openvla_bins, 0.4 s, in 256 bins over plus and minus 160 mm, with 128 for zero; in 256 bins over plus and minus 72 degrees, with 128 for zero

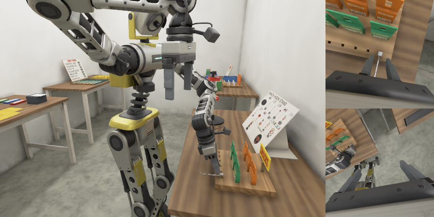R 44 -50 510, 1 95 31, -46 28 -84, 110. L 225 241 795, 37 90 21, -22 30 -93, 34. Base. Camera 1277, -1 -95 -31

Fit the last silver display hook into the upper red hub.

128 128 128 128 128 128 255 137 150 133 128 128 128 78 128 128 128
